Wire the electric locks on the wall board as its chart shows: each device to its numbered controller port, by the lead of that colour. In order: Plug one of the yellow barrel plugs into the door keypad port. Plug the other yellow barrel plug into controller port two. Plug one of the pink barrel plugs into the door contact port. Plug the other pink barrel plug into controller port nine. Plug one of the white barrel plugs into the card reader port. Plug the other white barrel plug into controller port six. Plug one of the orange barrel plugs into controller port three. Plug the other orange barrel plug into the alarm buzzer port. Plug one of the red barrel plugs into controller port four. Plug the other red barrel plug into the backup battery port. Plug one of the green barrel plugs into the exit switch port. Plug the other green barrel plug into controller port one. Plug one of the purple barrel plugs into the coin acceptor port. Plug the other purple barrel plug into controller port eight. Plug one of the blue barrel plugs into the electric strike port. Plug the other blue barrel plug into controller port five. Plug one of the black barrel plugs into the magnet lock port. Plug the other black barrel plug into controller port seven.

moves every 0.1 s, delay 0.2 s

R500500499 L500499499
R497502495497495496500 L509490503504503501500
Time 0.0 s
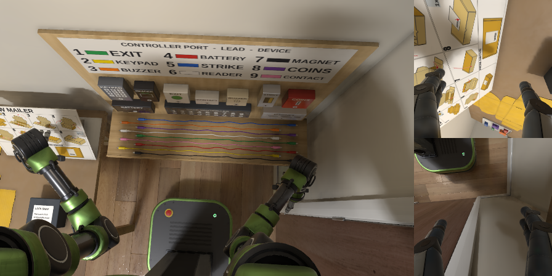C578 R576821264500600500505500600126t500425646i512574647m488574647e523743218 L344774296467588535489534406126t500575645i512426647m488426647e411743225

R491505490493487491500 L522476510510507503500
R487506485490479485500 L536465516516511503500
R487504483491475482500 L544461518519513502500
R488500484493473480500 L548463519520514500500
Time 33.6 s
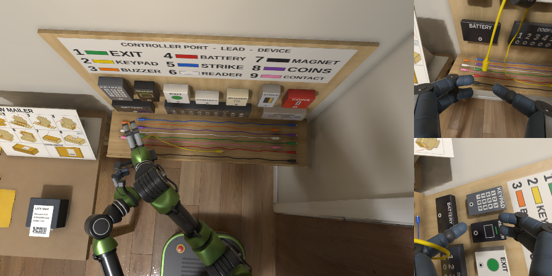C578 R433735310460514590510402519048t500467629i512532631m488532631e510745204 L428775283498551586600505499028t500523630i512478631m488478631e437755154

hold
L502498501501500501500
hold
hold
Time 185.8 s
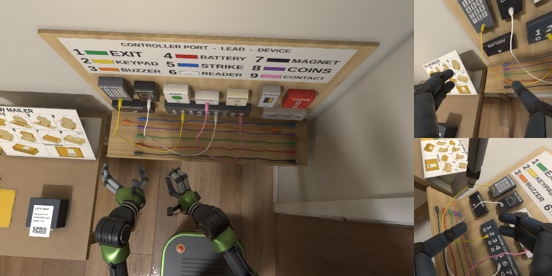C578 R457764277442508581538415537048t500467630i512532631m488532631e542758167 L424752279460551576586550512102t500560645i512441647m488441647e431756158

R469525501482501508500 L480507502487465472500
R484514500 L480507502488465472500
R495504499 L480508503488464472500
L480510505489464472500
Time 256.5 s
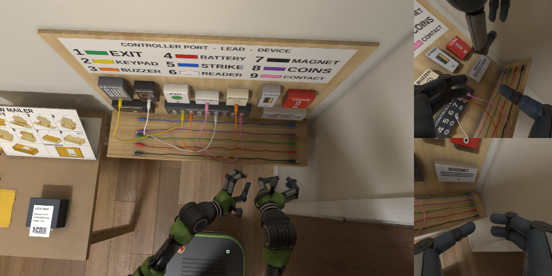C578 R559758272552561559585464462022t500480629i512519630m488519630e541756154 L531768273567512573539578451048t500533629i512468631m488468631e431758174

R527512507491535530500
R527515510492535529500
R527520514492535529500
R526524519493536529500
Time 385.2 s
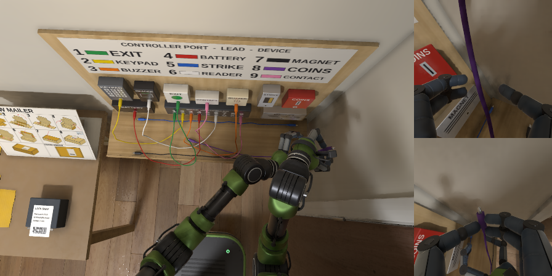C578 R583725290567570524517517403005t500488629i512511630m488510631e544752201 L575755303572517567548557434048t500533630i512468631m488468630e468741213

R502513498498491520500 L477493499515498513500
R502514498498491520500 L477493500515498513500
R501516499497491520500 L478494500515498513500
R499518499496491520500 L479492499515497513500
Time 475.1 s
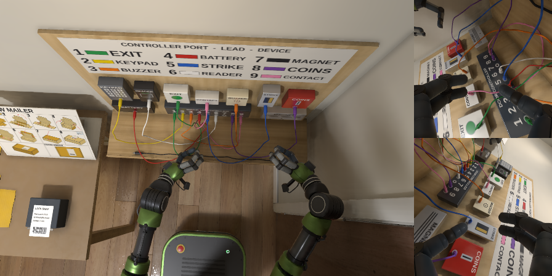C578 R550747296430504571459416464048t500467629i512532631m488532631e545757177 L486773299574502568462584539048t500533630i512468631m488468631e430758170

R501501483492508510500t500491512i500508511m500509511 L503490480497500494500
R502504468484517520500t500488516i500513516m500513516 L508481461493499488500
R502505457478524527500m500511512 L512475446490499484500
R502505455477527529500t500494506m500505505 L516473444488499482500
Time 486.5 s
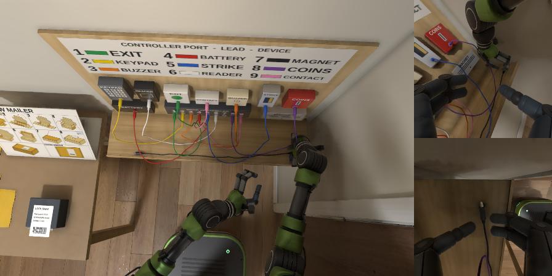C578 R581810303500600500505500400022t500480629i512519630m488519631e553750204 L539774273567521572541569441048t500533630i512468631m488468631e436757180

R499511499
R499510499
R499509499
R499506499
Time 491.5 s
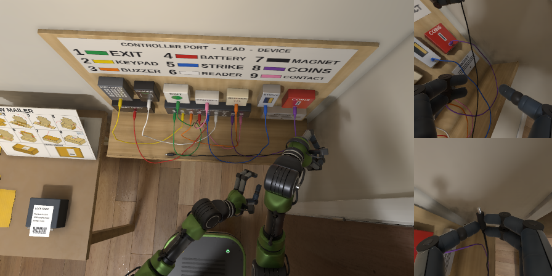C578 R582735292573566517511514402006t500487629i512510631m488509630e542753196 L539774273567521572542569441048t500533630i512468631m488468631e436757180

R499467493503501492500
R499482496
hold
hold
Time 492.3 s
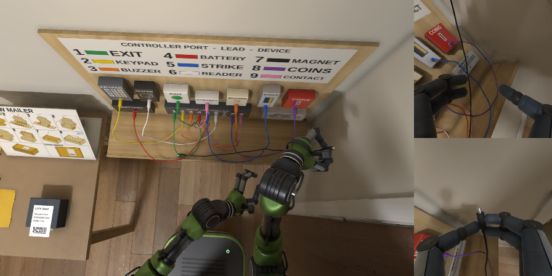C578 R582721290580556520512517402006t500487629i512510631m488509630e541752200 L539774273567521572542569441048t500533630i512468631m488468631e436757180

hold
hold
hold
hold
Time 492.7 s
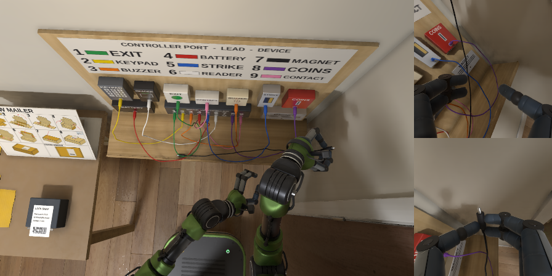C578 R582721290580556520512517402006t500487629i512510631m488509630e541752200 L539774273567521572542569441048t500533630i512468631m488468631e436757180

hold
L508488508498501497500
L518477517496501494500
L525468524494502492500
L527467526494502492500
L527466527494502492500
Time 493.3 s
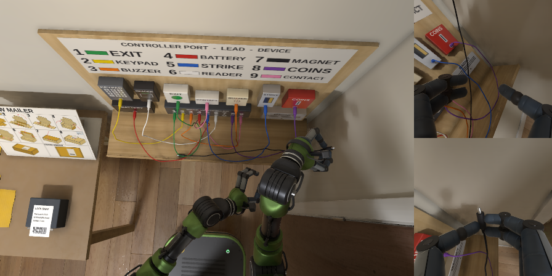C578 R582721290580556520512517402006t500487629i512510631m488509630e541752200 L542769276568520571544566439048t500533630i512468631m488468631e441756185

L527466526494502492500
L527469526494502492500
L528474527495502493500
L529484527
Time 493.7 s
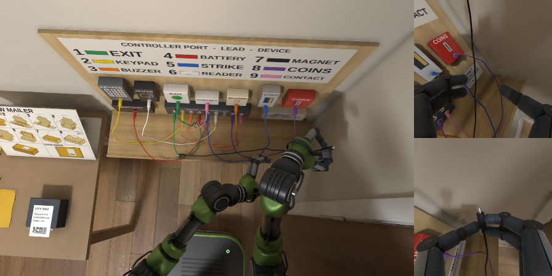C578 R582721290580556520512517402006t500487629i512510631m488509630e541752200 L550760285571519568548558434048t500533630i512468631m488468631e447754193

L530494527
L531500527
R499500499500499501500 L531502527
R500503498499497507500 L531503526
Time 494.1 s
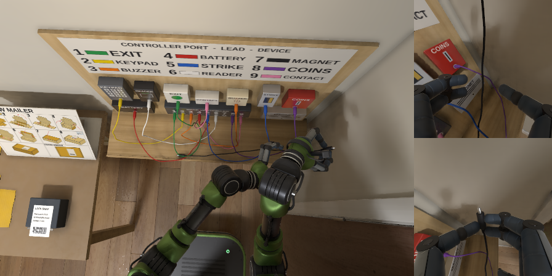C578 R582721290580556520512517402006t500487629i512510631m488509630e541752199 L560754294573517566550552431048t500533630i512468631m488468631e456749204

R502508498499494513500 L528502524501500501500
R503511498498492518500 L515500516505499504500
R503512498498491520500 L500496506509498509500
R502512498497491520500 L488494498513498512500
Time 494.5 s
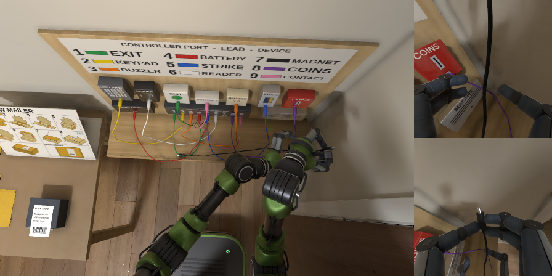C578 R583723290574563522515517403006t500487629i512510631m488509630e543752200 L572755305573517566550553431048t500533630i512468631m488468631e467740215

R502512498497491520500 L483493495515498513500
R502513498498491520500 L482494494515498513500
R502514498498492521500 L483493495515498513500
R501516499497491521500 L484493495515498513500
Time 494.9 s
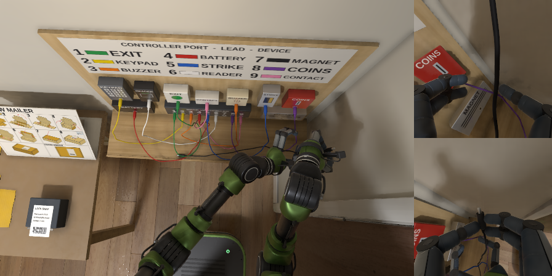C578 R583727290557578526520518404006t500487629i512510631m488509630e546752201 L570754305570517569544566439048t500533630i512468631m488468631e466742213

R499518500496491520500 L484491495515498513500
R495522500494491519500 L484487496513497513500
R491525500493491517500 L484482497512495513500
R488527501493492516500 L484477499510494512500
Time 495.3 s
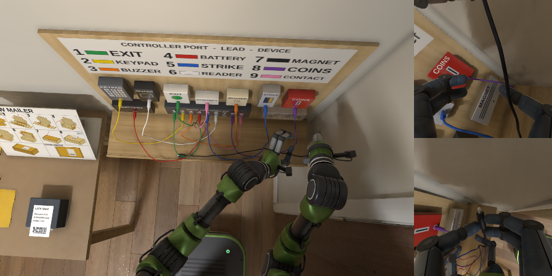C578 R584733290535590528525520405006t500487629i512510631m488509630e552751202 L565752304566515573533582453048t500533630i512468631m488468631e464745209

R487528501493492515500 L484476500510493512500
R487528502493492515500 L484475501509493512500
R487529502493491515500 L484475501509493512500
R487529502493491515500 L485474501509494512500
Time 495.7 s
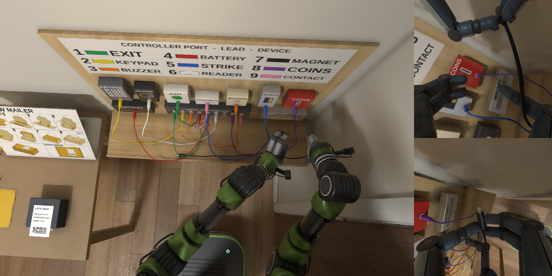C578 R580743291514596523531517406006t500487629i512510631m488509630e554750202 L559745304560515579523591466048t500533630i512468631m488468631e464746207

R487529502493492515500 L486476500508494511500
R487529502493492515500 L489482500506495508500
R488527501493492514500
R491519500495494510500
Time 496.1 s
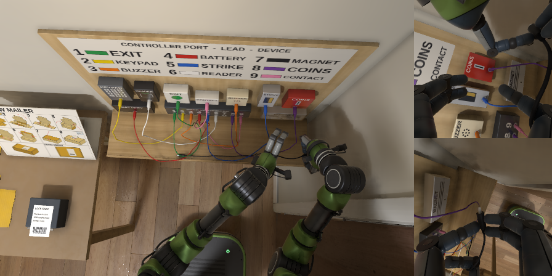C578 R575753291495599514537515408006t500487629i512510631m488509630e556750202 L554737304552514584511597477048t500533630i512468631m488468631e465745206

hold
hold
hold
hold
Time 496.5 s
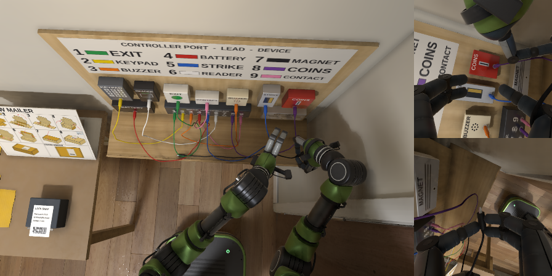C578 R572760292481598507542514410006t500487629i512510631m488509630e558749203 L553735305549514586508598479048t500533630i512468631m488468631e466745206

hold
hold
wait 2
L498499498
hold
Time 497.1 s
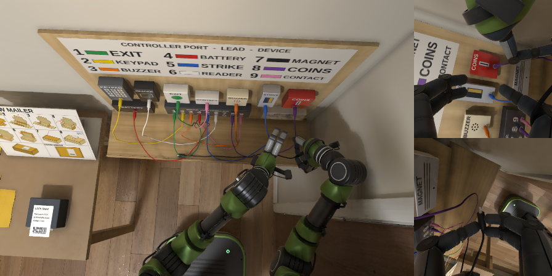C578 R572760292481598507542514410006t500487629i512510631m488509630e558749203 L553735304549514586508598480048t500533630i512468631m488468631e466745206

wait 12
Rt500502499i500498499
Rt500501500i500499500m500499500 Lt500500499
Rt500499500i500501500m500501500
Rt500498500i500502500m500503500
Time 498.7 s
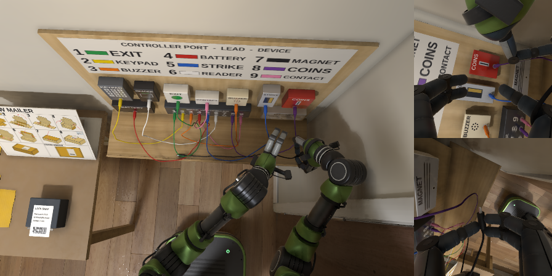C578 R572760292481598507542514410006t500487629i512511631m488509630e558749203 L553735304549514586508598480048t500533630i512468631m488468631e466745206

Rt500496500i500504500m500504500
Rt500490500i500511500m500512500
Rm500511500 Lt500500501
Rt500494500i500508499m500509500
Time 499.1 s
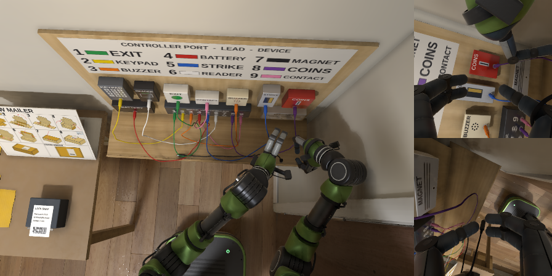C578 R572760292481598507542514410010t500485629i512512631m488511630e558749203 L553735304549514586508598480048t500533629i512468631m488468631e466745206

hold
Ri500502500
R499500498502499498500
R499501493509494493500
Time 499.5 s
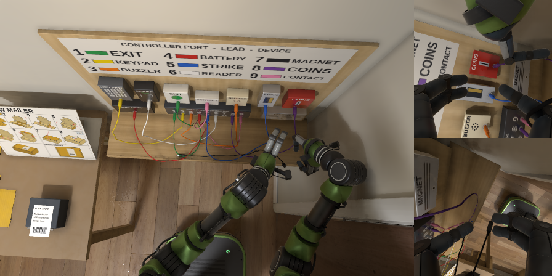C578 R572760292481598507542514410029t500476629i512523630m488523630e558749203 L553735304549514586508598479048t500533630i512468631m488468631e466745206

R498502487517489487500
R498502482523485482500
R498502480526485480500
R499503480526486478500
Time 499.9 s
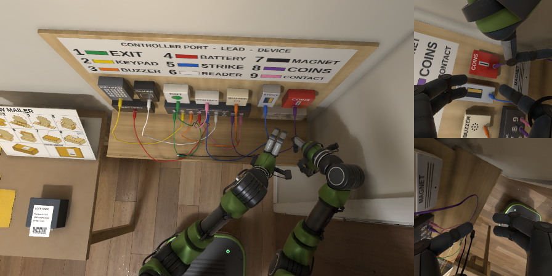C578 R572761290489598517550520416030t500476629i512523631m488523630e554753195 L553735304549514586508598479048t500533630i512468631m488468631e466745206

R499504480526487477500
R497505481525488476500
R494507481523487475500
R486511481520483476500
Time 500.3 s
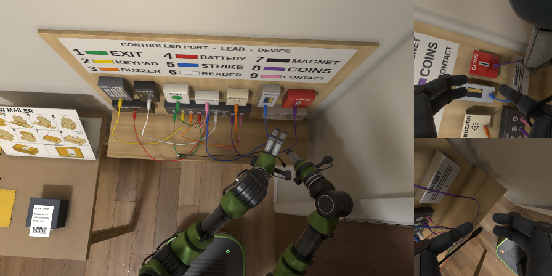C578 R573762285506590543567528432030t500476629i512523631m488523630e547757180 L553735304549514586508598480048t500533630i512468631m488468631e466745206

R479516481517479476500
R471520482515475478500
R467523483514473479500
R464524483514473480500
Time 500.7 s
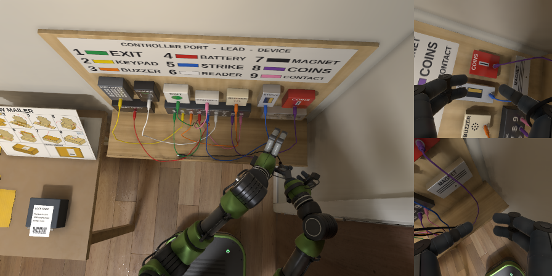C578 R569765279518573565585521452030t500476629i512523631m488523630e538757161 L553735304549514586508598479048t500533630i512468631m488468631e466745206

R466522484514474482500
R475515489510482488500
R487507494506490494500
hold
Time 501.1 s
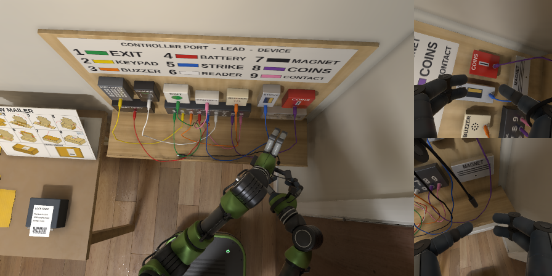C578 R558773274511558581598505483030t500476629i512523631m488523630e532755149 L553735304549514586508598479048t500533630i512468631m488468631e466745206

hold
hold
R499499499
hold
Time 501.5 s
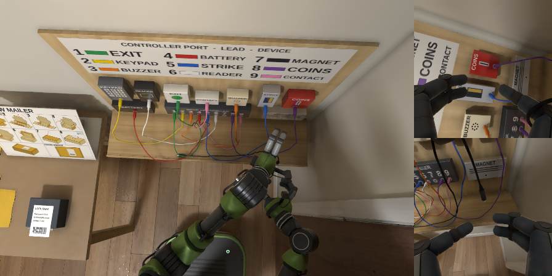C578 R555775273507553585600500492030t500476629i512523631m488523630e531755147 L553735304549514586508598479048t500533630i512468631m488468631e466745206

hold
R499499500i500499500
R500498506500500498500t500501500m500499500
R500496512501500496500t500503499i500497499m500498499
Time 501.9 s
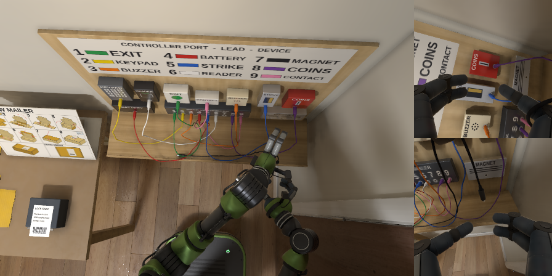C578 R555775273507553585600500492030t500476629i512523631m488523630e531755147 L553735304549514586508598479048t500533630i512468631m488468631e466745206

R501495516501500495500t500501500i500499500m500499500
R501494517501500494500
R501494518501500494500
R501494517502500494500
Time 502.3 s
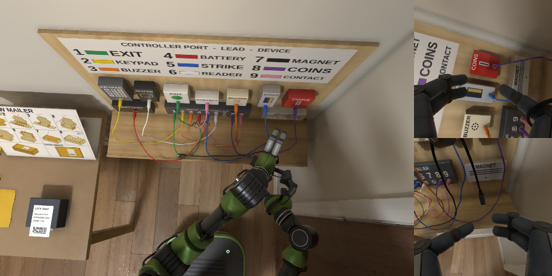C578 R556774277509552585600496492027t500478629i512521630m488522630e533756150 L553735304549514586508598479048t500533630i512468631m488468631e466745206

R500495512
hold
hold
hold
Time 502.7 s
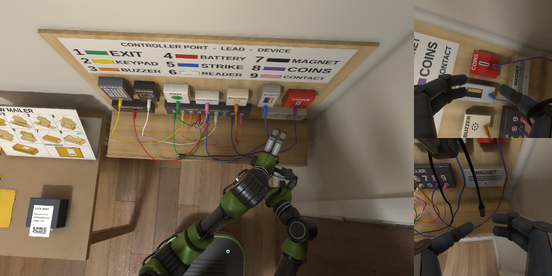C578 R556772282512550586599490492027t500477629i512522630m488522630e535756153 L553735304549514586508598479048t500533630i512468631m488468631e466745206

R498499506499500496500
R498499513498500493500t500502499i500498499m500498499
R498499517498500493500t500500501i500499500m500500501
R499499515t500502499i500498499m500499499
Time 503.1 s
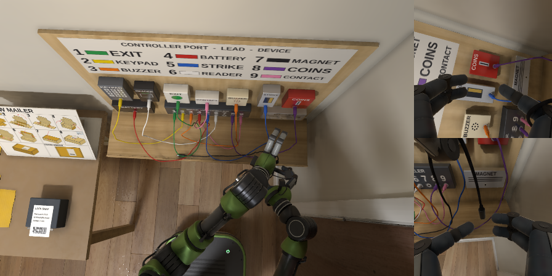C578 R556772284514550585599487492027t500478629i512521630m488522630e537757155 L553735304549514586508598480048t500533630i512468631m488468631e466745206

R500499513t500500501i500500501m500500501
R500499511
R500499508
hold
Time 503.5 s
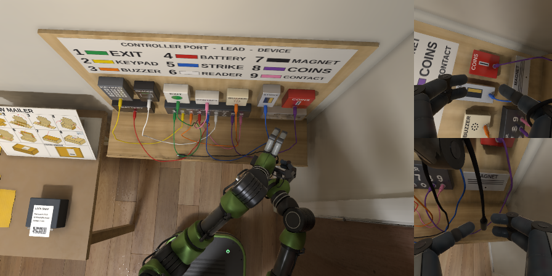C578 R556772289516550585598483492026t500478629i512521631m488521631e539757160 L553735304549514586508598479048t500533630i512468631m488468631e466745206

hold
Rt500505500i500495500m500495500
hold
Rt500505500i500494500m500494500
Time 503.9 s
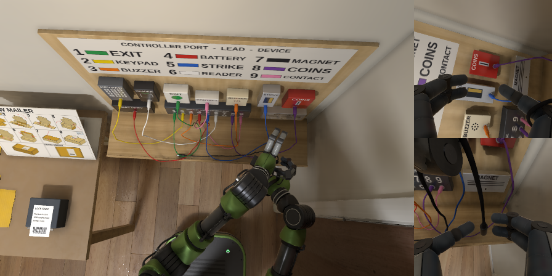C578 R556772291516550585598483492024t500479630i512520631m488520631e539757161 L553735304549514586508598479048t500533630i512468631m488468631e466745206

Rt500505500i500494500m500494500
Rt500505500i500494500m500495500
Rt500505500i500494500m500494500
Rt500505500i500494500m500494500
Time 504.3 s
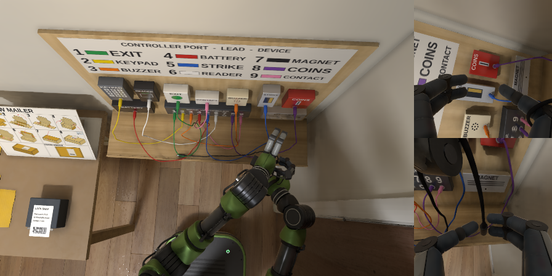C578 R556772291516550585598483492012t500485630i512513631m488514631e539757161 L553735304549514586508598479048t500533630i512468631m488468631e466745206

Rt500500499i500494499m500499499
Rt500501499i500499499m500498499
Rt500507495i500497497m500494496
Rt500513491i500494495m500490494
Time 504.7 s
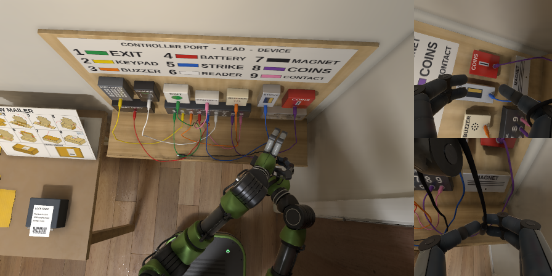C578 R556772291516550585598483492005t500487630i512507631m488511632e539757161 L553735304549514586508598479048t500533630i512468631m488468631e466745206

Rt500514491i500492495m500489494
Rt500511493
Rt500509495i500496498m500487492
Ri500498499m500485491
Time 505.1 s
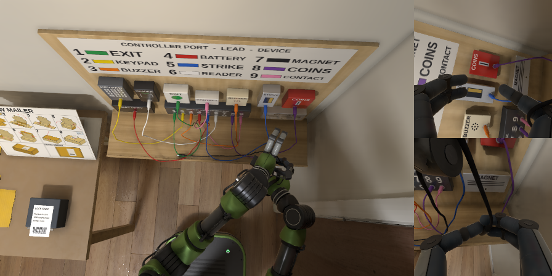C578 R556772291516551585598483492000t500492626i512503628m488512631e539757161 L553735304549514586508598480048t500533630i512468631m488468631e466745206

Ri500498500
hold
hold
Rt500509495i500497499m500484490
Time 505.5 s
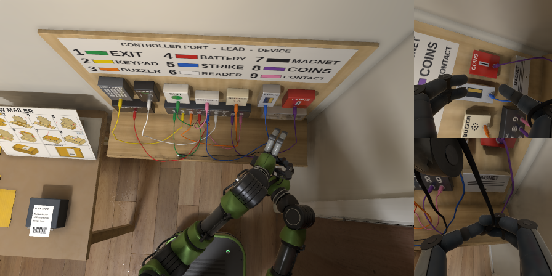C578 R556772291516551585598483492000t500493626i512503628m488512631e539757161 L553735304549514586508598480048t500533630i512468631m488468631e466745206

hold
Rt500510495m500483489 Lt500499499
Ri500497498
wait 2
Ri500494496
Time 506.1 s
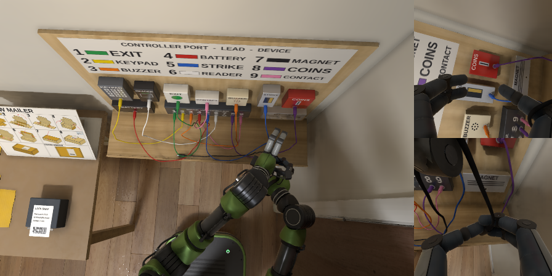C578 R556772291516551585598483492000t500493627i512502628m488512631e539757161 L553735304549514586508598480048t500533629i512468631m488468631e466745206

Lt500502503i500498502m500498502
Lt500512515i500490513m500490513
Lt500519518i500488514m500488514
Lt500516514i500491510
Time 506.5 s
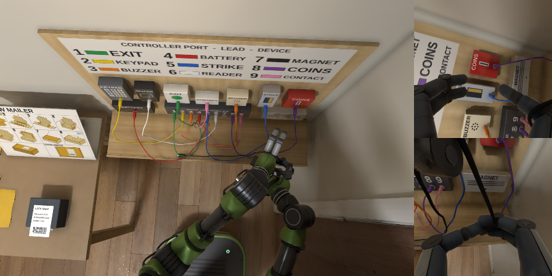C578 R556772291516551585598483492000t500493627i512501628m488512631e539757161 L553735304549514586508598480056t500537634i512464635m488464635e466745206

Rt500509496i500496497m500482488 Lt500507507i500493505m500494505
Lt500500503i500496502
Lt500497501
Lt500496500
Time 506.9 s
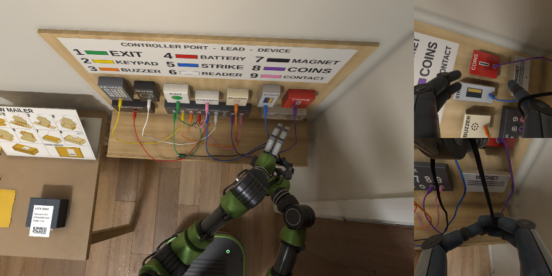C578 R556772291516551585598483492000t500493627i512501628m488512631e539757161 L553735304549514586508598480083t500553648i512453646m488454646e466745206

hold
Lt500496499
Lt500497498
hold
Lt500498498
hold
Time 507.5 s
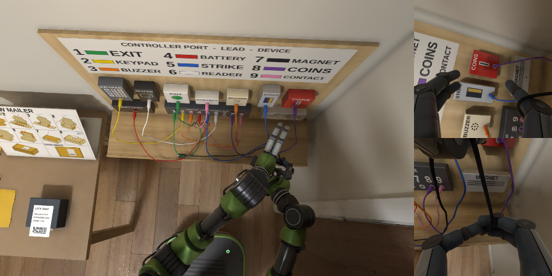C578 R556772291516551585598483492000t500493627i512501628m488512631e539757161 L553735304549514586508598480079t500549646i512452646m488452647e466745206

Lt500499499
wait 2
Rt500509496m500482487 L493503498494498498500
L484510497485494495500t500500499
L476516496478491492500t500501500
L471519496475489491500
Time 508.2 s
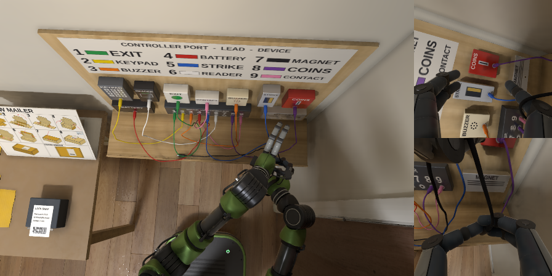C578 R556772291516551585598483492000t500493628i512501628m488512631e539757161 L552736304548516586510597477079t500548645i512452646m488452647e466745206

L470520496474489491500
L470520495473489492500
R501491499506497495500 L470522492474489490500
R504480500514493488500 L469524487476487487500
